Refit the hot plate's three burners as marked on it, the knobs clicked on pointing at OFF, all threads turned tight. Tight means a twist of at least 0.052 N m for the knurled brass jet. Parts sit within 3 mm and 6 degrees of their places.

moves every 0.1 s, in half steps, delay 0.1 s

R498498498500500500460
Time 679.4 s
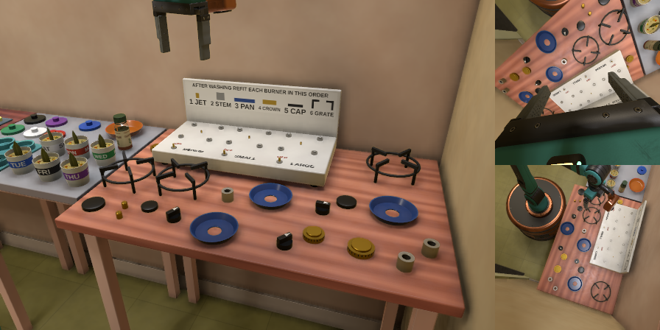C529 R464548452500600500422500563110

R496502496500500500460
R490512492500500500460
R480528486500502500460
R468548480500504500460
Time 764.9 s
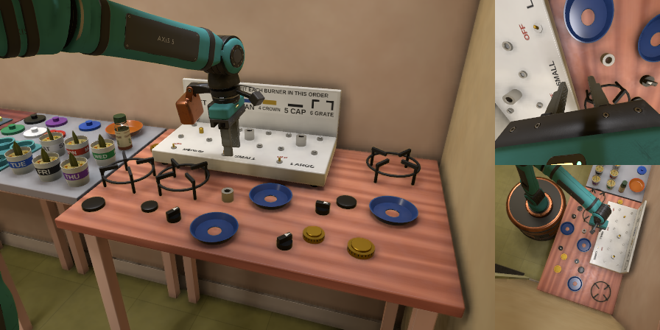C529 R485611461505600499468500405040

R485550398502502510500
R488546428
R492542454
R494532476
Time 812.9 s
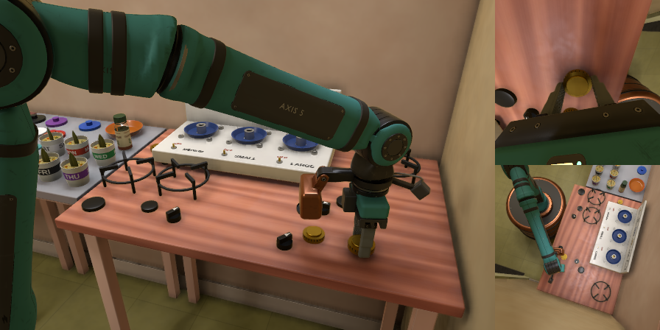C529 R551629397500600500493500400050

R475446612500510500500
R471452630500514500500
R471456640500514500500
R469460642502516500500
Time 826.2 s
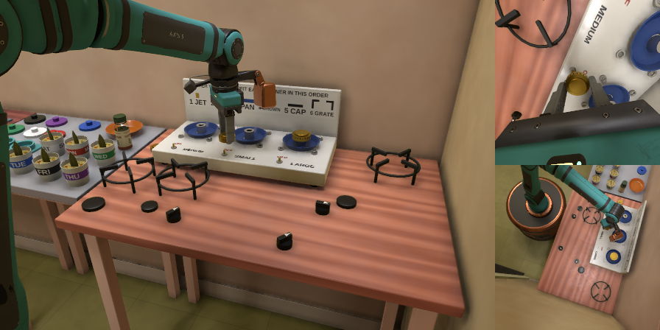C529 R480609484500600499466501594043

R429480606500546500500
R431484606500544500500
R433488602500538500500
R439496592502532500500
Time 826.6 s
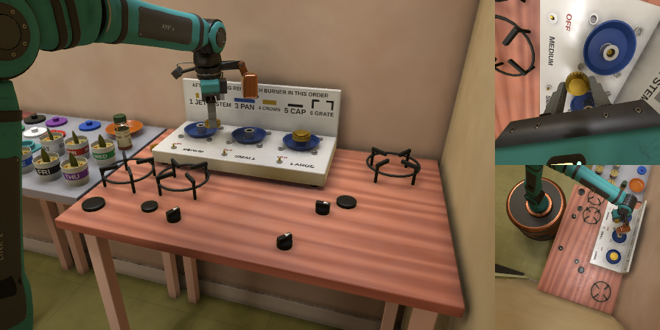C529 R469606501501600499490501600043

R450506572502522502500
R466518550
R480520528
R492520512
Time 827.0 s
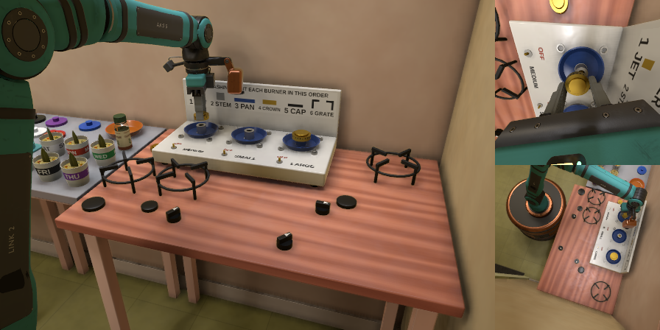C529 R461607514500600500505500600043

R496512502
hold
hold
hold
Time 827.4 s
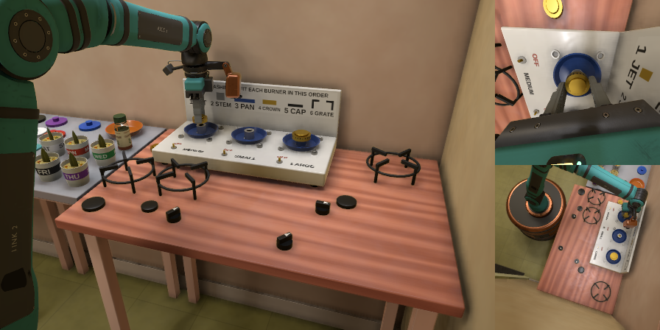C529 R460610516500600500505500600043

hold
hold
R502496496
R504496496
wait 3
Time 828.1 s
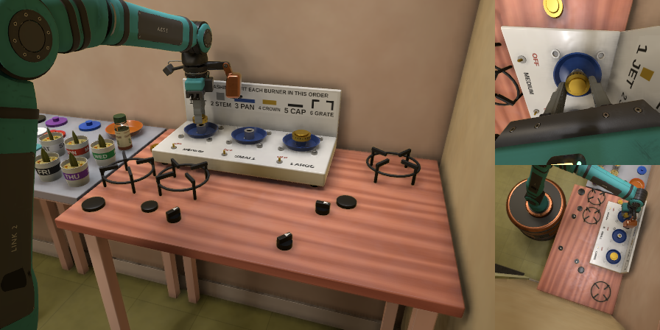C529 R460610516500600500505500600043

hold
R500502496
R502506496
R502510496
R502510498
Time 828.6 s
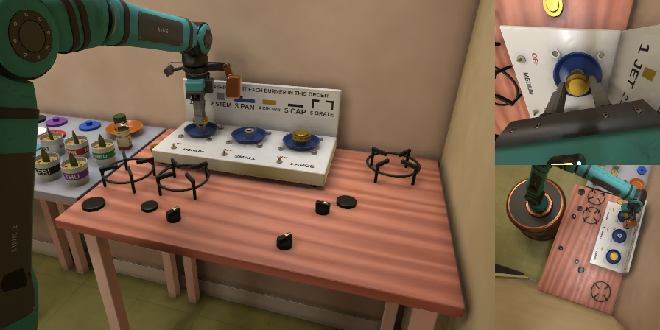C529 R460610515500600500505500600043

R500510498
R500508498
R500508496
R500506496
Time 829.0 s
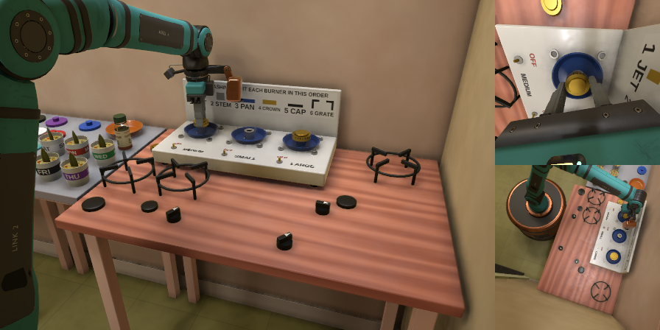C529 R460612515500600500505500600043

R500506496
R500506498
hold
hold
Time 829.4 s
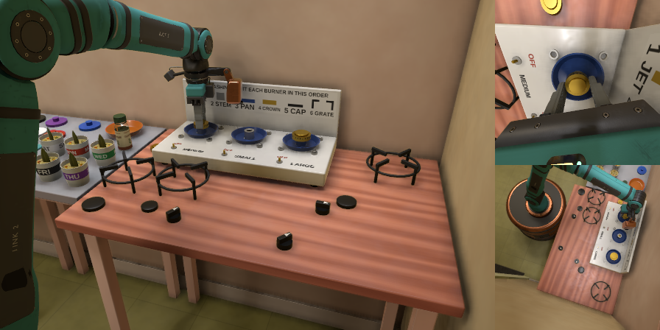C529 R460614515500600500505500600043

R500502498500500500513
hold
hold
R500496498
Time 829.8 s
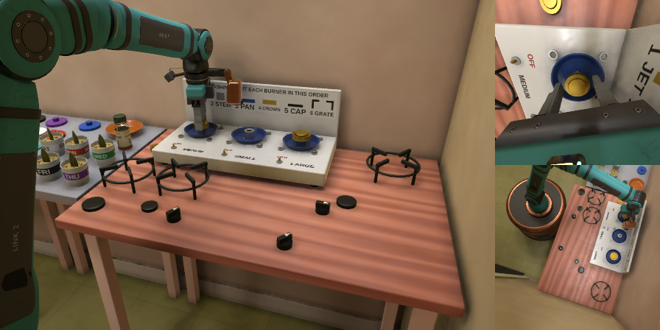C529 R460614515500600500505500600056

R500492498
R500484498
R498472498500502500500
R484464496500506500500
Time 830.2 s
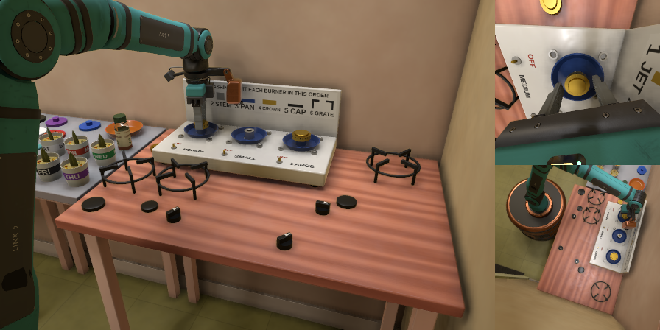C529 R460613515500600500505500600056

R464462494500512500500
R434472492500520500500
R408484491500528500500
R390500491500536500500
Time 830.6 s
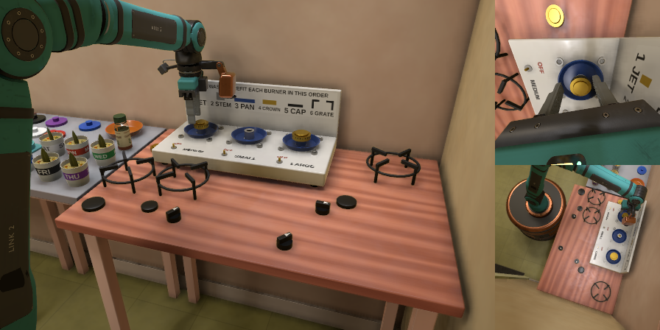C529 R454608515500600500512500599056

R382514491500538500500
R382528491500540500500
R390542489500538500500
R410556491500536500500
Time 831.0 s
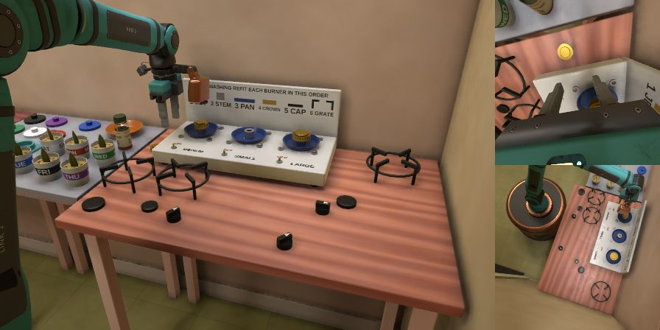C529 R436611514501600500532500595056

R436562492500530502500
R462560494500522502500
R482550496
R492534498
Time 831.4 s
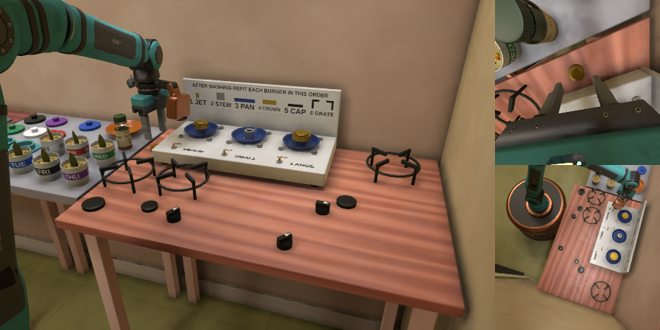C529 R426621513500600499547500588056

R498520498
R500510498
hold
hold
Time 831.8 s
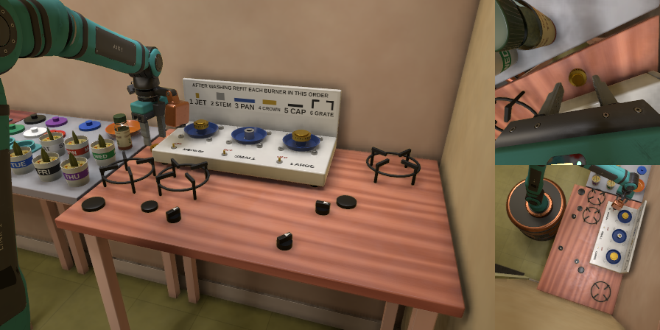C529 R425625513500600500548500588056

hold
R500504498500500500495
R500512498
R500524498
R500530498
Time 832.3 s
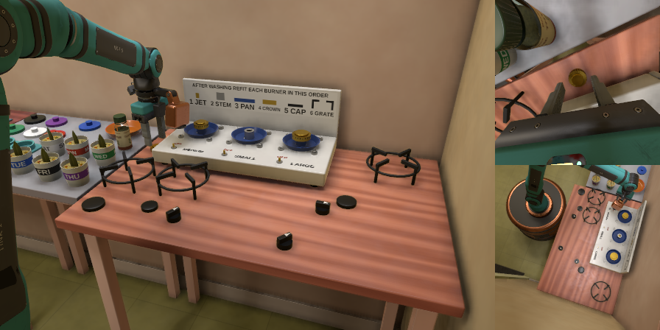C529 R425626513500600499548501588051

R500530498
R500524498
hold
hold
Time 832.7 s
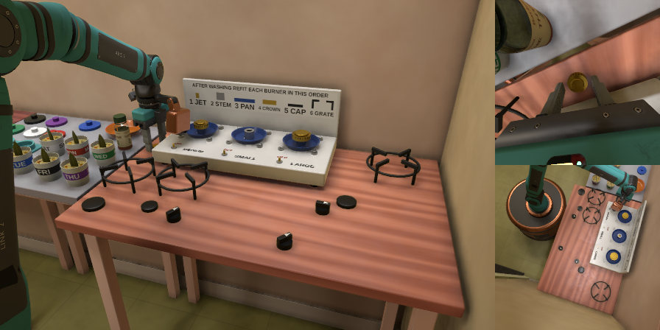C529 R425631513500600499548501588051

hold
hold
R500498498502500500460
R500498498502500500460
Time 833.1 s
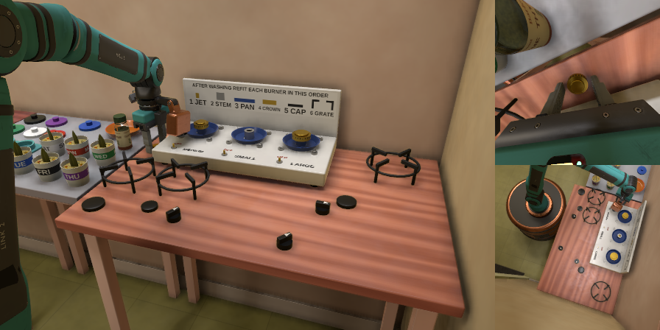C529 R425632513500600499548501588048

R500498496500500500462
hold
R500492498
R500482498
R502460498
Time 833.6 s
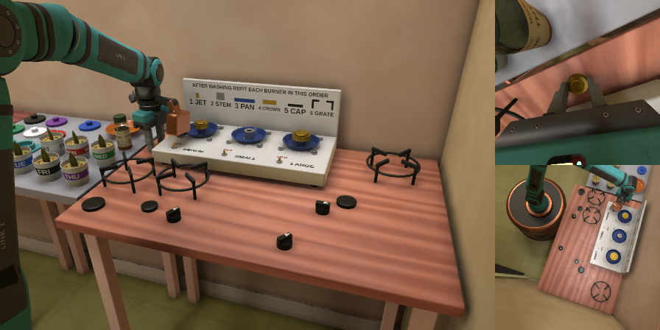C529 R425632513500600500548500588035

R504434496
R516408496
R532388494
R558382492
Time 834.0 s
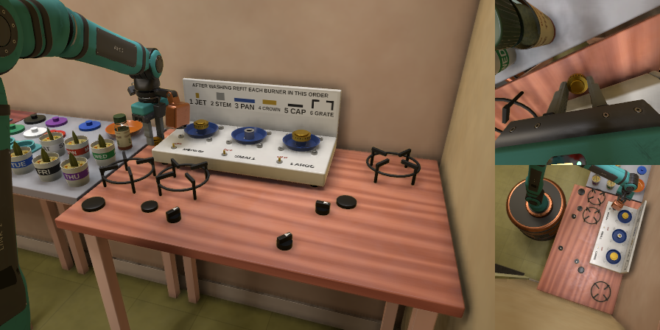C529 R426624513500600499548501588035

R584390487
R608410483
R628436479
R640460479
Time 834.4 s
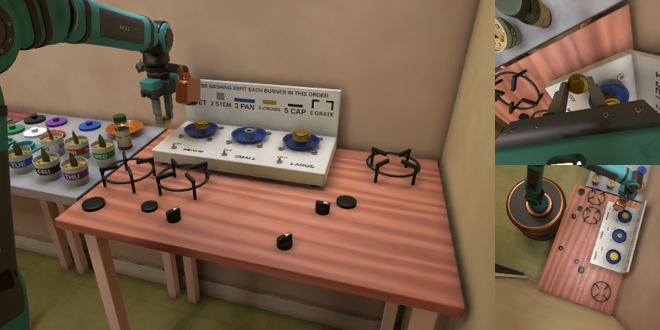C529 R437607512500600500548501588035

R646480477
R648492477
R648498477502498498500
R648502477
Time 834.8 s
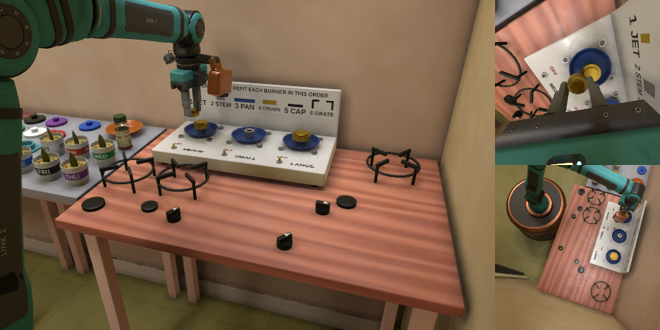C529 R459602509499600499548501588035

R648504477
R640510479
R626516481
R598524485
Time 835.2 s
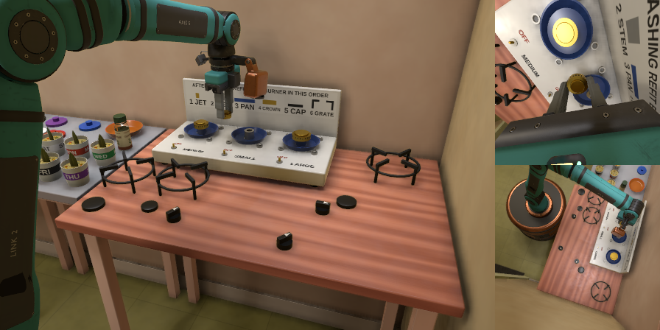C529 R482603505500600500547500588035

R568528488
R538528492
R516522496
R506514498
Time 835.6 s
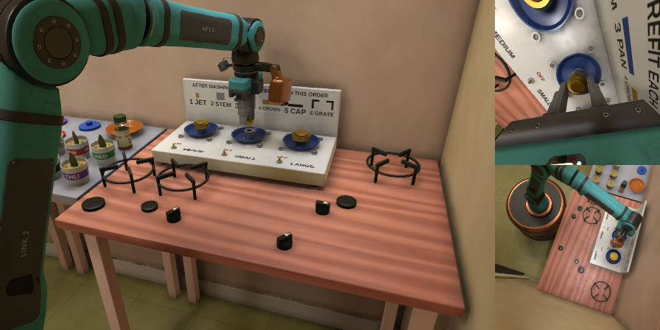C529 R495607504500600500547500588035

hold
R500502498
hold
hold
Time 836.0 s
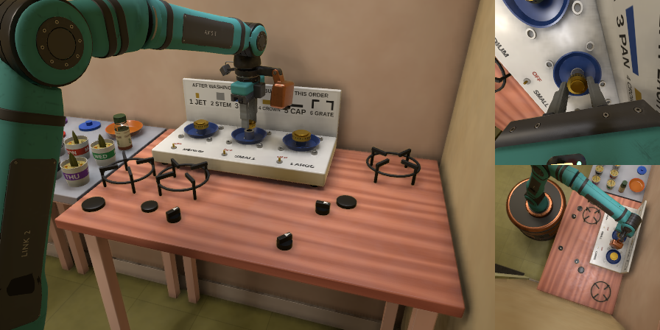C529 R496610504500600500547500588035

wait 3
R500502498
R500506498
R500510498
R500510498
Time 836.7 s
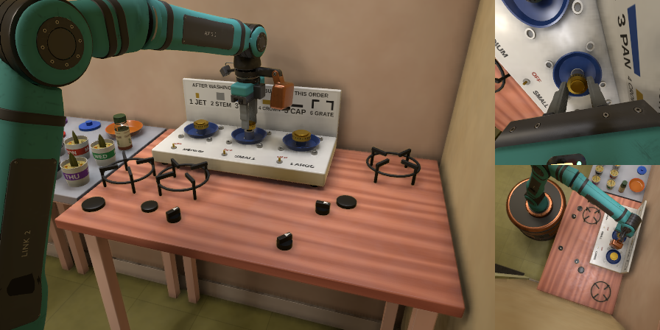C529 R496610504500600500547500588035

R500510498
R500508498
R500508498
R498508498
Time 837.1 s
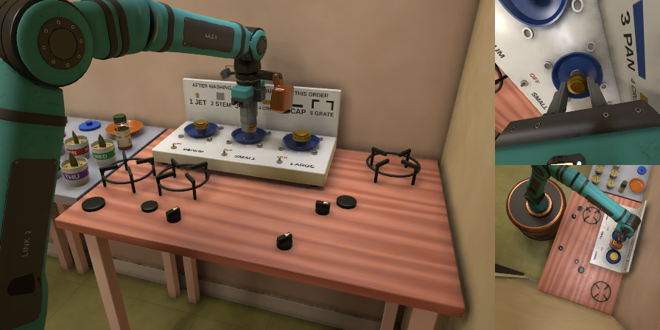C529 R496612503500600500547500588035

R498508498
R498506498
hold
hold
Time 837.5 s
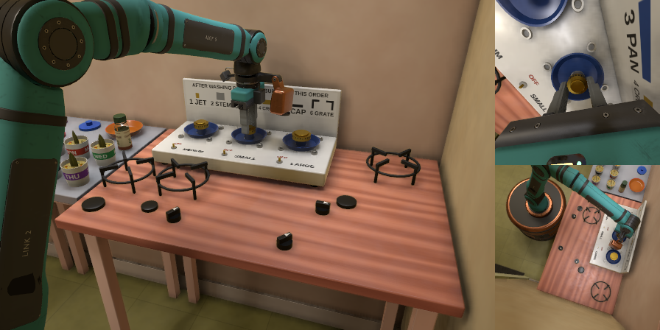C529 R496614503500600500547500588035

R500502498500500500531
hold
hold
hold
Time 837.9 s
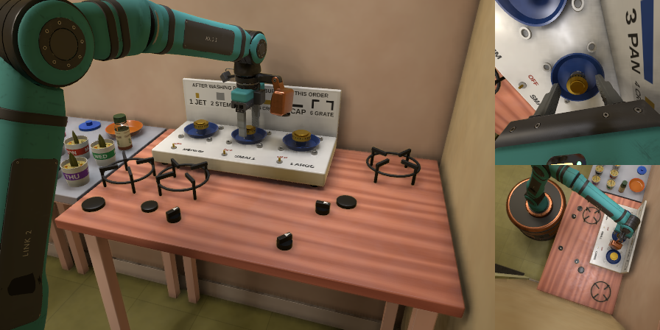C529 R496614503500600500547500588066

R500494498
R500484500
R498470498
R486450490500498500500
R470438478500496500500
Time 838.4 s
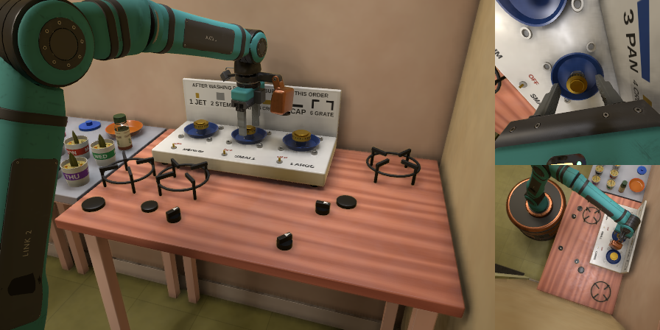C529 R496613504500600500547500588066

R440440458500490500500
R414452439500486500500
R392472425500484500500
R382488419500482500500
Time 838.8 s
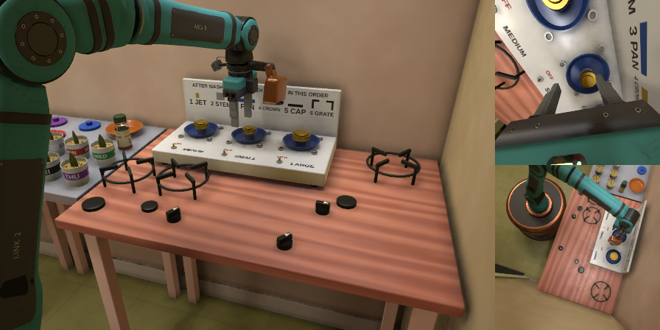C529 R489604499500600500544500590066

R379502415500482500500
R377510415500480500500
R379512415500480500500
R377514415500480502500
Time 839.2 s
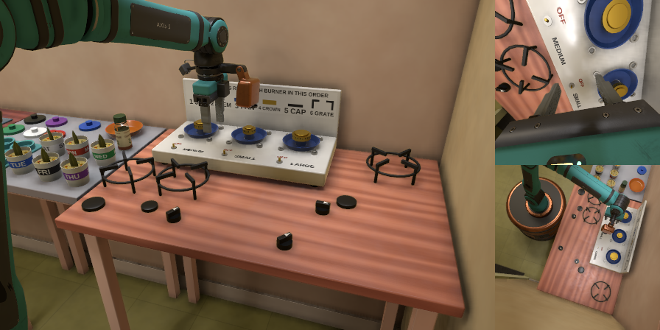C529 R470604486501600500535500594066

R379514415498482502500
R379516415498482502500
R379516415500482500500
R377516415500480500500
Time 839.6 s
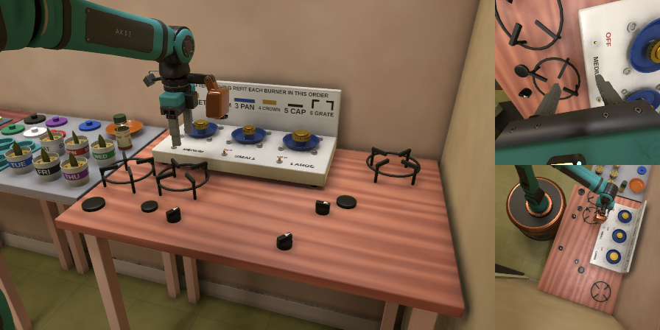C529 R451606473500600500525500597066

R377514415500480500500
R379514415500480502500
R379518417500480502500
R379522417500482502500
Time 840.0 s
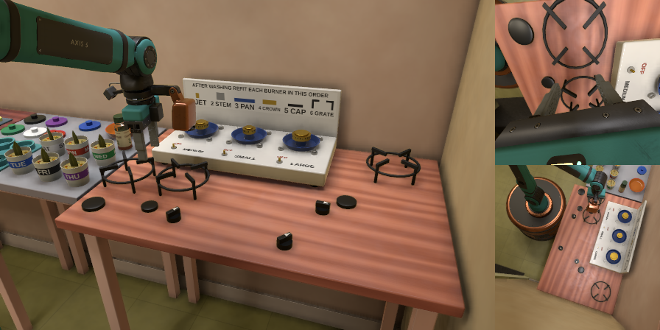C529 R432609460501600500514500599066

R381530417500482500500
R388538421500482500500
R402550431500484502500
R420558444500486502500
